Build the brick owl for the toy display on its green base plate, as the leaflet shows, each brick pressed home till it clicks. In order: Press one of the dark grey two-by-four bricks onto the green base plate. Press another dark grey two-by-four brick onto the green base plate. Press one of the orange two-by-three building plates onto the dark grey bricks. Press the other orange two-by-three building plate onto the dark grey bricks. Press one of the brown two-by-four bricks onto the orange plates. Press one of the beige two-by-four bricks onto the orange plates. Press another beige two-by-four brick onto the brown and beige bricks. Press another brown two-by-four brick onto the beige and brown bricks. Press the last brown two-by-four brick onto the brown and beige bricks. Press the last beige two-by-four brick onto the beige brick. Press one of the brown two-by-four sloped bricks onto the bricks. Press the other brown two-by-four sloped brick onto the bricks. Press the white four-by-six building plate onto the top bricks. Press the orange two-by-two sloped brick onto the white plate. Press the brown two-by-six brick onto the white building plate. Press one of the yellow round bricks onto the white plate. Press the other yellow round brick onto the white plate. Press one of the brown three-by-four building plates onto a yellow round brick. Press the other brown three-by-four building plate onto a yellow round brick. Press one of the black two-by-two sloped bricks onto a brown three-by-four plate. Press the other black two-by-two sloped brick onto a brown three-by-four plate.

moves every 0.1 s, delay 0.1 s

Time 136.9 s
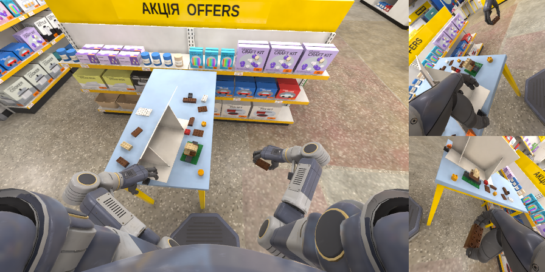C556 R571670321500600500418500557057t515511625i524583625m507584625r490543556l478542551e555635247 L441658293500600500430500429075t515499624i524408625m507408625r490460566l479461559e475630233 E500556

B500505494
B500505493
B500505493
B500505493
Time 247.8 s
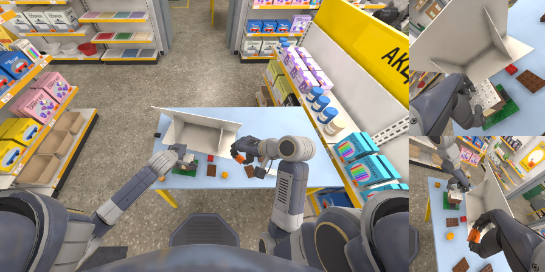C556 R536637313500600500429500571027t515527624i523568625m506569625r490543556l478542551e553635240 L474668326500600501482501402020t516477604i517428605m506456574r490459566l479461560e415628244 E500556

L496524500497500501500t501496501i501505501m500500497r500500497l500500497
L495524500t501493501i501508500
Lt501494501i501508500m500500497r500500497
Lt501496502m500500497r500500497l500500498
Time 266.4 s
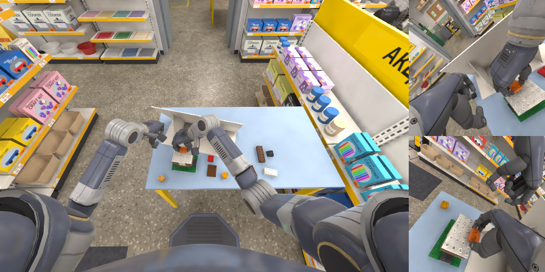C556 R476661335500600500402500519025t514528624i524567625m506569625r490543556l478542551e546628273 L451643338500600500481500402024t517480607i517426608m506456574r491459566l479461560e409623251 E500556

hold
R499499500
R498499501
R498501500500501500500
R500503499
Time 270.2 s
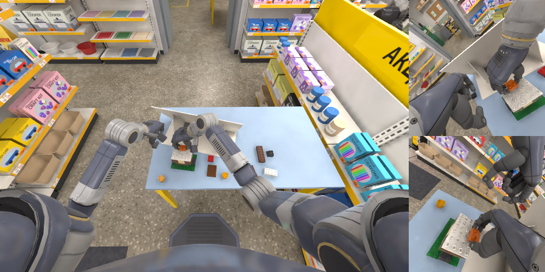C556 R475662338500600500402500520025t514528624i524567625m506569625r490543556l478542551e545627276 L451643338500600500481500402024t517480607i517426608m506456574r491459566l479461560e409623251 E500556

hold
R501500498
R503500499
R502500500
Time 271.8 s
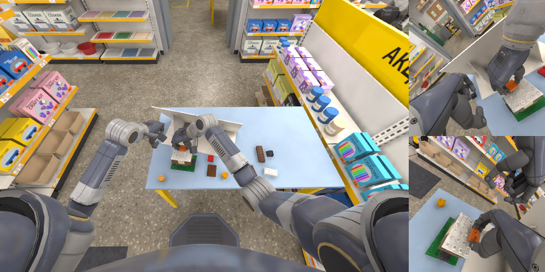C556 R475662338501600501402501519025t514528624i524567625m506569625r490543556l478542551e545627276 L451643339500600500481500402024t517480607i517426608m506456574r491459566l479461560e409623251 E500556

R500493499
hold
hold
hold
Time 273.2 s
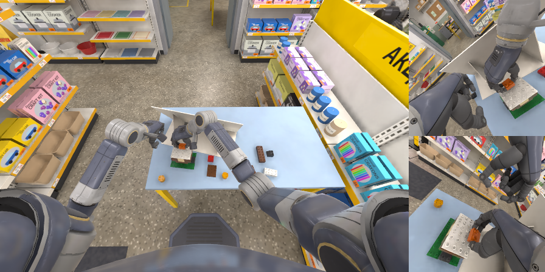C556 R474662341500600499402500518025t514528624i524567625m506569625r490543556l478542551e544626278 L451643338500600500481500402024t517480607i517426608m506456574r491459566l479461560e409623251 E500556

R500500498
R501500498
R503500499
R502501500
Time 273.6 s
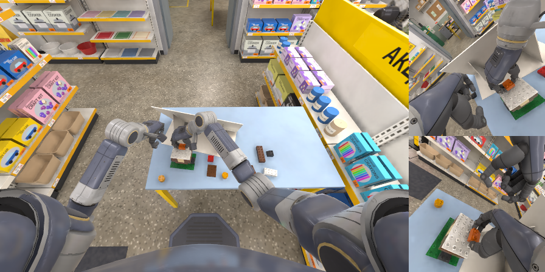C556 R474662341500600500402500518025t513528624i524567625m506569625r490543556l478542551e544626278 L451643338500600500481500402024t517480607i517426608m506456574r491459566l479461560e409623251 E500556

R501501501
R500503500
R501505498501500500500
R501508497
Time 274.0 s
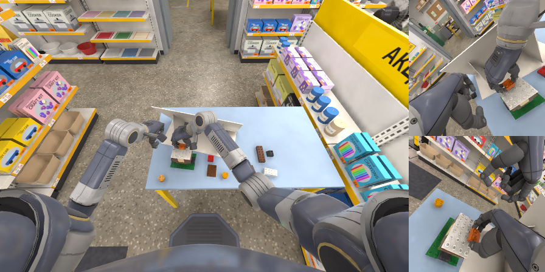C556 R474662341500600500402500518025t514528624i525567625m506569625r490543556l478542551e544626278 L451643339500600500481500402024t517480607i517426608m506456574r491459566l479461560e409623251 E500556

R501510496501500499500
R501511496
hold
hold
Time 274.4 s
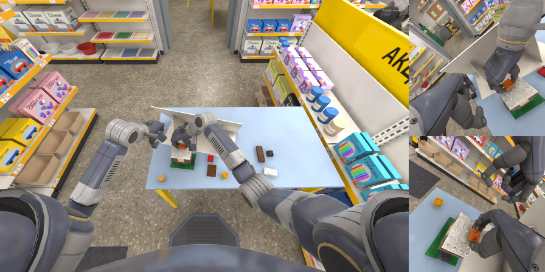C556 R473663341501600502402500519025t513528624i524567625m506569625r490543556l478542551e544626278 L451643339500600500481500402024t517480607i517426608m506456574r491459566l479461560e409623252 E500556

R501508497
R501505498
R501499499
R501494499498500501500
R501493499
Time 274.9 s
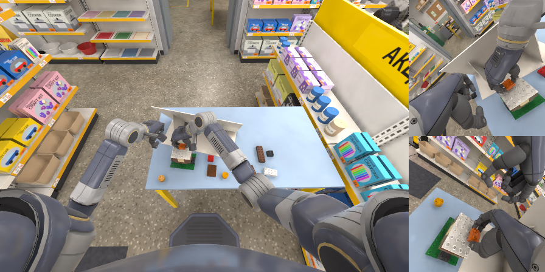C556 R474662341501600500402501518025t514528624i524567625m506569625r490543556l478542551e544626278 L451643338500600500481500402024t517480607i517426608m506456574r491459566l479461560e409623251 E500556

hold
hold
R501499499
hold
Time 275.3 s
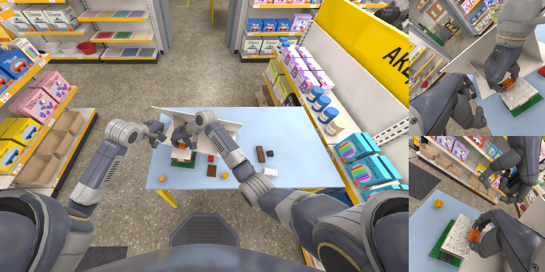C556 R474661341500600500402500519025t513528624i524567625m506569625r490543556l478542551e544626278 L451643338500600500481500402024t517480607i517426608m506456574r491459566l479461560e409623251 E500556

hold
hold
hold
R501499502500498500500
R501499504500497500500
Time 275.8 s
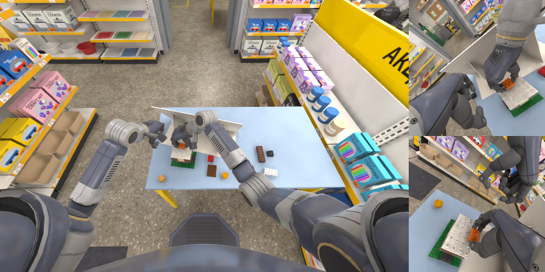C556 R474661341500600500402500518025t514528624i524567625m506569625r490543556l478542551e544625279 L451643338500600500481500402024t517480607i517426608m506456574r491459566l479461560e409623251 E500556

R501500503
R501503500
R501503499
R501503498
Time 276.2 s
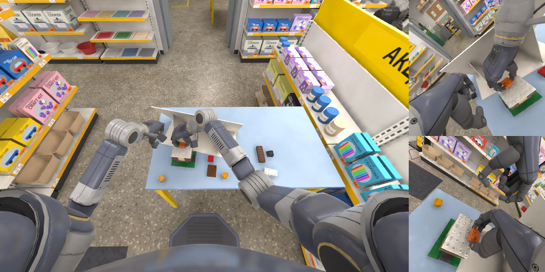C556 R474662342500600499401500516025t513528624i524567625m506569625r490543556l478542551e544625280 L451643338500600500481500402024t517480607i517426608m506456574r491459566l479461560e409623251 E500556

hold
R500500498
R501500498
R503500499
R502500500
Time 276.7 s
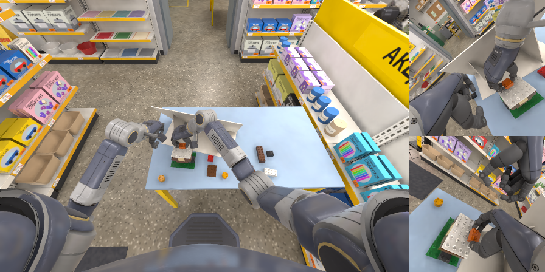C556 R474662342500600500401500516025t513528624i524567625m506569625r490543556l478542551e544625279 L451643338500600500481500402024t517480607i517426608m506456574r491459566l479461560e409623251 E500556

R500501501
R500503500501500500500
R501505498
R501508496501500499500
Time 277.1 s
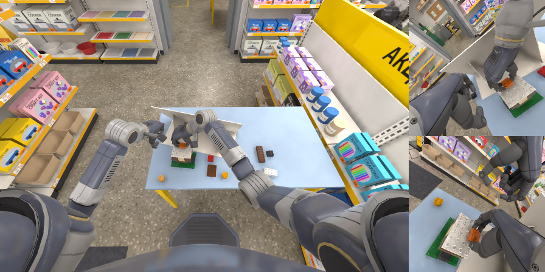C556 R474662343500600500401500516025t514528624i525567625m506569625r490543556l478542551e543625280 L451643338500600500481500402024t517480607i517426608m506456574r491459566l479461560e409623251 E500556

R501510496501500499500
R502511496
R502511496500499500500
hold
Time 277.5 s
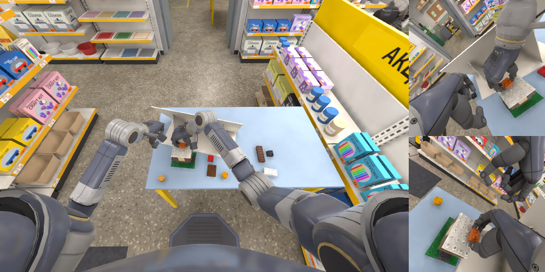C556 R473663343500600502401500516025t513528624i524567625m506569625r490543556l478542551e544625280 L451643339500600500481500402024t517480607i517426608m506456574r491459566l479461560e409623252 E500556

hold
R501508497t503521494i498490498m500490497 L494499498
R501505498498500500500t500502500i500499500m500499500 L488499495
R501502499t500499500i500501500m500501500 L485499494
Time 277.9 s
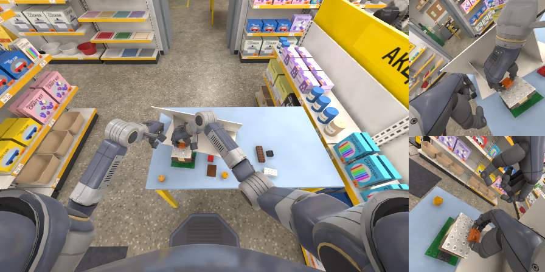C556 R473662343501600502401500516026t513527624i524568625m506569625r490543556l478542551e543625280 L449643338500600500481500402024t517480607i517426608m506456574r491459566l479461560e408623249 E500556

R501499499498500501500t500498500i500503500m500502500 L485500495e494497490
Rt500497500i500504500m500503500 L486499495
R501497499t501492500i500507500m500507500r500499502l500499501 L488499495500500501500
R501490499t502491500i500505500r500500504l501498503 L494499497
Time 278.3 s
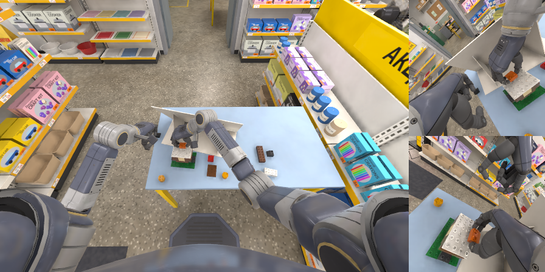C556 R474662342500600500401500516031t513525624i524571625m506571625r490543556l478542551e544625280 L443643336500600500481500402024t517480607i517426608m506456574r491459566l479461560e407622245 E500556

R500485499t502494500m500502500r500499503l501498506 L499499498
R495486500t501498500r500499506l500500504
R489489500t500501500l500500502
R486494499t500501500r500499505l500500502
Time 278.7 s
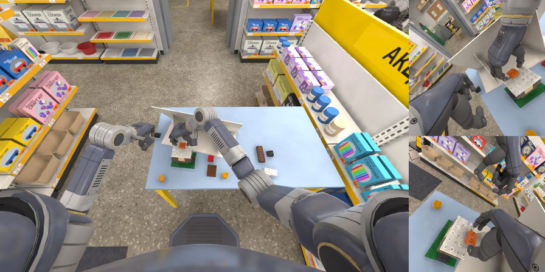C556 R472657342500600500401500516043t515517624i524575625m506576625r490541562l478540556e542623282 L441643335500600500481500402024t517480607i517426608m506456574r491459566l479461560e407622244 E500556

R485498499
R491500499
R498502499r500500501l501500501
R501504499
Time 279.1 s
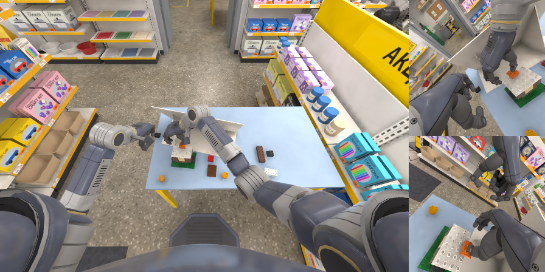C556 R467656342500600500401500516042t515518624i524575625m506575625r490540565l478540558e540622283 L441643335500600500481500402024t517480607i517426608m506456574r491459566l479461560e407622244 E500556

R501505499
R501506498l500499501
R501507498500500499500
R502509498
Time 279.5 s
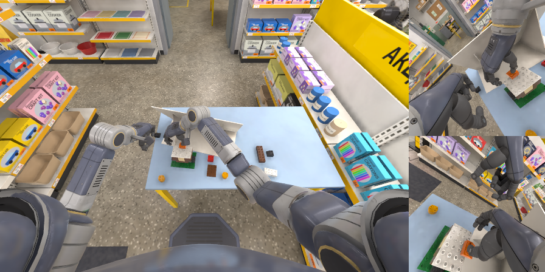C556 R467658343500600500401500516043t515517624i524575625m506575625r490540566l479540559e540622283 L441643335500600500481500402024t517480607i517426608m506456574r491459566l479461560e407622244 E500556

R502511497
R503512497t501501500
R503513497
hold
hold
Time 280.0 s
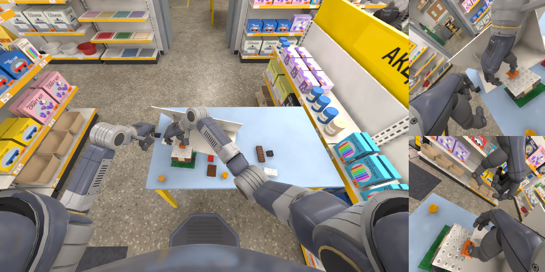C556 R467658343502600500401501516043t514518624i524576625m506575625r490540566l478539559e540622284 L441643336500600500481500402024t517480607i517426608m506456574r491459566l479461560e407622245 E500556

Rt502501501
hold
L500500501
Rt502501502
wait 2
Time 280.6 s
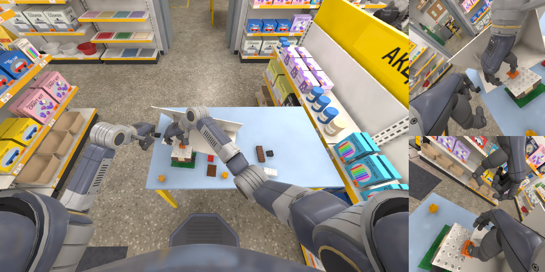C556 R467658343502600500401502516042t515518624i524575625m506575625r490540566l478539559e539622284 L441643336500600500481500402024t517480607i517426608m506456574r491459566l479461560e406622245 E500556

hold
R502510497
R502506497t502501500
R502502498
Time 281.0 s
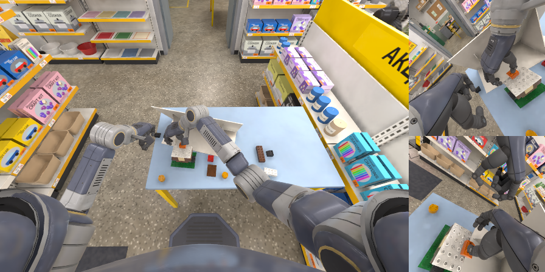C556 R467658343502600500401502516042t514518625i524576625m506575625r490540566l478539559e539622284 L441643336500600500481500402024t517480607i517426608m506456574r491459566l479461560e407622245 E500556

R501499499500500502500t502498500i499502500m500503500
R501498499
R501498498t502497499m500502500
Rt499498499i500501500
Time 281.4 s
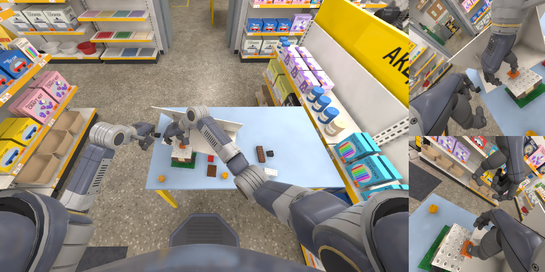C556 R467657342501600500401501516045t516517625i523577625m506578625r490540566l478539559e540622283 L441643336500600500481500402024t517480607i517426608m506456574r491459566l479461560e407622244 E500556

R501497499
R501490499
R501483499t499500500
R501481499
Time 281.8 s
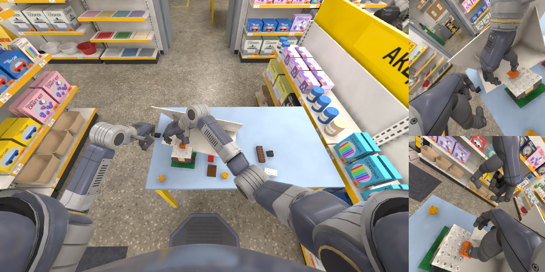C556 R467653342500600500401500516047t515515624i523578625m506578625r490540566l478539559e540622284 L441643336500600500481500402024t517480607i517426608m506456574r491459566l479461560e407622244 E500556

R501482499
R501489499
hold
hold
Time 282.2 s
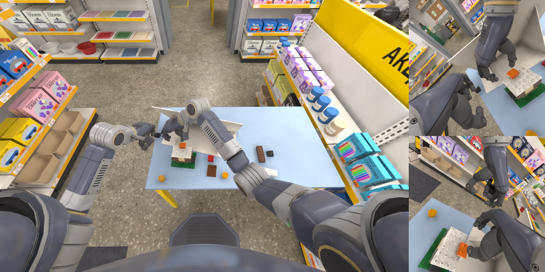C556 R467649342500600500401500516047t515515624i523578625m506578625r490540566l478539559e539621285 L441643336500600500481500402024t517480607i517426608m506456574r491459566l479461560e407622244 E500556

hold
Rt500497501i500505501m500496498
Rt500489501i497514501m499480487
Rt500480500i495520500m499468468
Rt500477498i493519498m500473459
Rt500483497i494515497m501486468
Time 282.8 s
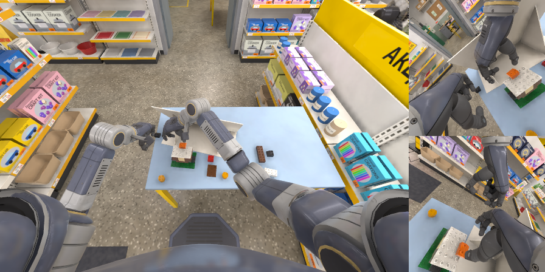C556 R467649342500600500401500516060t515497625i519598626m505547594r490540566l478539559e539621285 L441643336500600500481500402024t517480607i517426608m506456574r491459566l479461560e407622244 E500556

Rt500491498m501497481
Ri499503499m500499491
hold
hold
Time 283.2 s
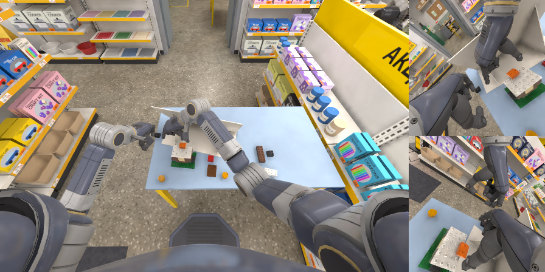C556 R467649342500600500401500516071t515488623i515605624m506543575r490540566l478539559e539621285 L441643336500600500481500402024t517480607i517426608m506456574r491459566l479461560e407622244 E500556

hold
R511499491t500514502i499486502
R522499482500499501500t500517500i499482498
R533500474t500515498i500485496
R540499468500498500500t500510491i500488486
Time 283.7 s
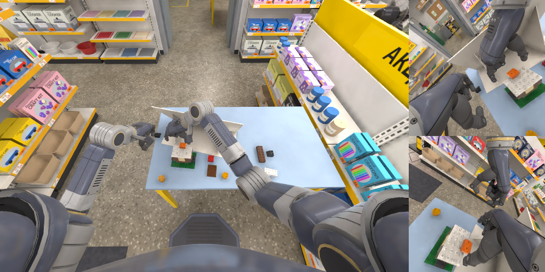C556 R473648337499600500401499515049t515502624i515589624m506543574r490540566l478539559e545626278 L441643336500600500481500402024t517480607i517426608m506456574r491459566l479461560e407622244 E500556

R544500465t501512484i501489485
R546500466500498499500i501490489
R549500469t501512490i502490495
R551500472499498500500t501511496i501491499
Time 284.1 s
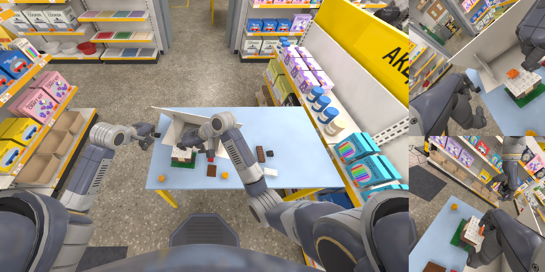C556 R492648323500600501401499513029t516515609i516576608m506543574r490540566l478539559e553633261 L441643336500600500481500402024t517480607i517426608m506456574r491459566l479461560e407622244 E500556

R553500477499498500500t501510499i501494500
R555500482499498499500t500502500i500496500
R557501488499498499500
R558500496500497499500t500498500i500498500
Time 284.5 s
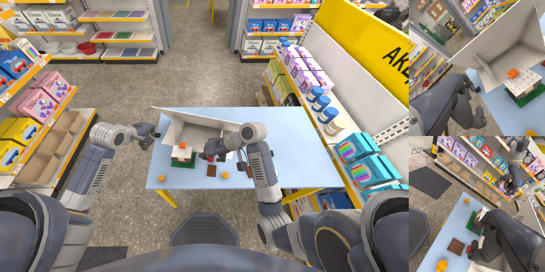C556 R516648314499600500401499510016t517524607i517568608m506543574r490540566l478539559e555635250 L441643336500600500481500402024t517480607i517426608m506456574r491459566l479461560e407622245 E500556

R558500505t500502500
R556502513499498500500t501504500
R554507519499498500500t500501499i500498499
R551512523500498499500t500503498i501495498m500500498r500500498l501501499e518494526
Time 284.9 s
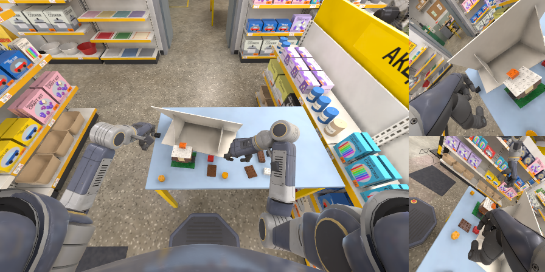C556 R541649318499600500400499507014t517526607i517567608m506543574r490540566l478539559e558634256 L441643336500600500481500402024t517480607i517426608m506456574r491459566l479461560e407622245 E500556

R547519525500498499500t500500499i500499499m500501500r500499500l501500500e521493524
R543526527t500503499i500498499m500500499r500500499l500500499
R538531527500499500500t500500501i499502501m500500501r500500501l500500501
R535533527500498500500
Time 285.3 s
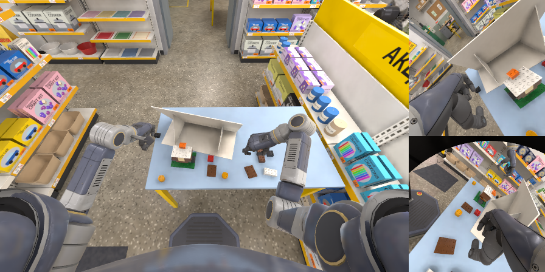C556 R560659329499600500400499505011t517528605i518564607m506543573r490540565l479539559e566631266 L441643336500600500481500402024t517480607i517426608m506456574r491459566l479461560e406622244 E500556

R533533527
R530530525501499499500i500501500
R524524519
R517517513
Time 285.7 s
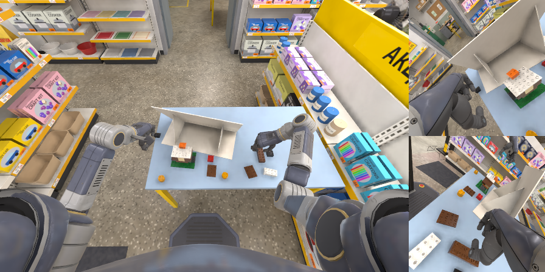C556 R574673341499600499400499503012t517527606i517566608m506543574r490540566l479539560e573625276 L441643336500600500481500402024t517480607i517426608m506456574r491459566l479461560e406622244 E500556

R508508506
R502501501
hold
hold
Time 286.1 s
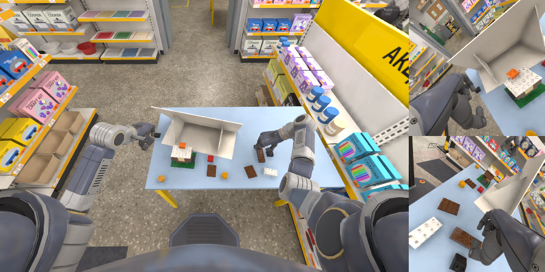C556 R578677344499600500400499503012t517527606i517566608m506543574r490540566l479539560e574623278 L441643336500600500481500402024t517480607i517426608m506456574r491459566l479461560e406622244 E500556

hold
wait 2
R499500500
hold
hold
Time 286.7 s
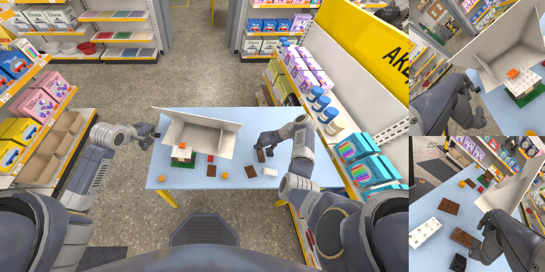C556 R577677344499600500400499503012t517527606i517566608m506543574r490540566l479539560e574623278 L441643336500600500481500402024t517480607i517426608m506456574r491459566l479461560e406622244 E500556

hold
R500499499
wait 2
R502507499500499500500
R503514500
R504518501
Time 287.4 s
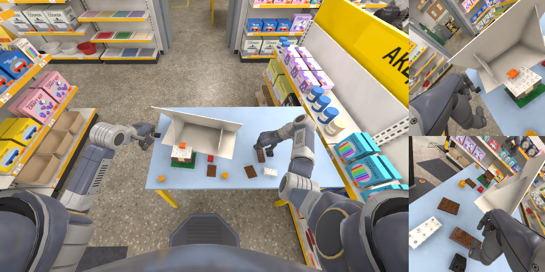C556 R578679344499600500400499502012t517527606i517566608m506543574r490540566l479539560e575623279 L441643336500600500481500402024t517480607i517426608m506456574r491459566l479461560e406622244 E500556

R503518500
R501514499500499499500
R500510499t500504500i500496500
R500505499t500505500i500495500
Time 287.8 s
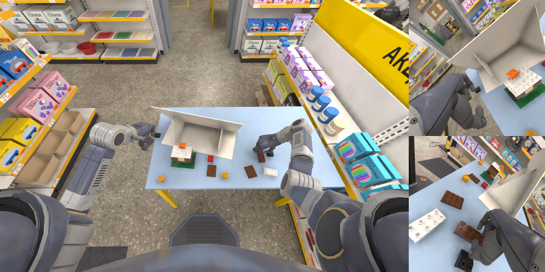C556 R579686344500600499400500501012t517527606i517566608m506543574r490540566l479539560e576621281 L441643336500600500481500402024t517480607i517426608m506456574r491459566l479461560e406622244 E500556

hold
Rt501500500i500499500
Rt501501498i501497498r500500499l500500499
Rt501505497i501494497m500500497r500500497l500500497
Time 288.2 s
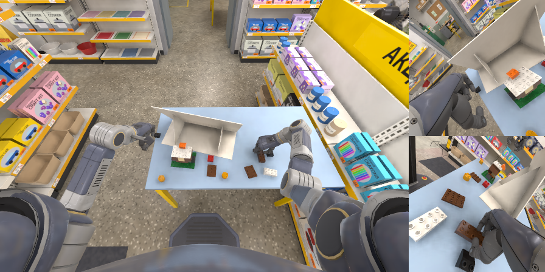C556 R579687344500600500400500501008t517530607i518563608m506543574r490540566l479539560e576621281 L441643336500600500481500402024t517480607i517426608m506456574r491459566l479461560e406622244 E500556

Rt500504498l501500497
Rt500503499i500496499m500500497r500500497
Rm500500497r500500497l501501498
R500497499m500500497l501500498 L499499498500501500500
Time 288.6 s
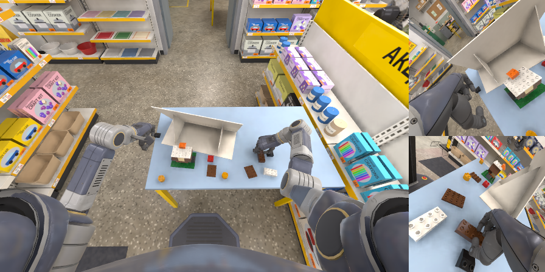C556 R579687344500600500400500501007t518531606i518563608m506543571r490540563l479539557e576621281 L441643336500600500481500402024t517480607i517426608m506456574r491459566l479461560e406622244 E500556

R499487499m500500497r500500497l500500498 L495499492500507500500
R497475497m500500497r500500497l500500498 L489500486500514500500
R490467489500505500500 L484500480500519500500
R481464478500510500500t500504498i501495497m500500497r500501498l500501498 L481499476500521500500
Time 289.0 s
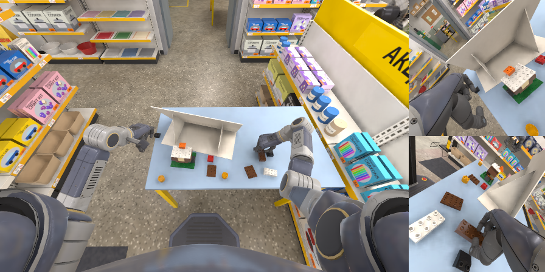C556 R578680343500600500400500502007t518531606i518563608m506543567r490540559l479540554e573624276 L438643331499600500467500406024t517480607i517426608m506456574r491459566l479461560e403619237 E500556

R473465469500513500500t500505498i501494497m500501498r500501498 L483499478500519500500
R468467465500515500500t500506497i501493496m500501498l500501498 L487499483500515500500
R465470464499517501500t500507497i501492496r500501499 L493500491500509500500
R464472464499518501500t501508496i502491496m500501499r500501499l500501499 L498500497
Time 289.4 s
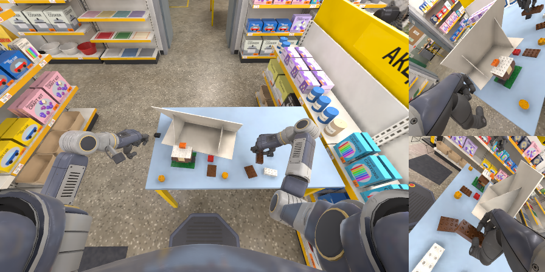C556 R566665331501600500403501523007t518531606i518563608m506544564r490541557l478541552e562633259 L431643324500600501444500417024t517480607i517426608m506456574r491459566l479461560e400615232 E500556

R461477465500519501500
R457483466500521501500t501509496i502490496r499501499
R452490469500522501500r499501499 L500499499
R449496474500523500500
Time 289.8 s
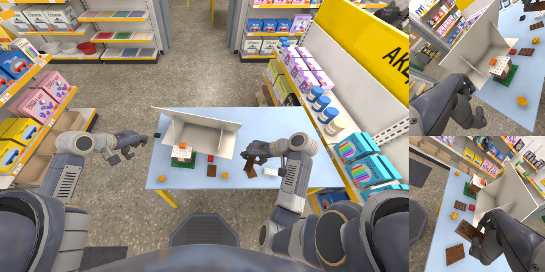C556 R550656317500600500412500548008t518531606i518562608m506545563r490542556l478542551e554635242 L431643323500600500443500418024t517480607i517426608m506456574r491459566l479461560e399615231 E500556

R447499482500525500500
R446499490500526501500
R445499499500525501500
R444499508500524501500e511503509
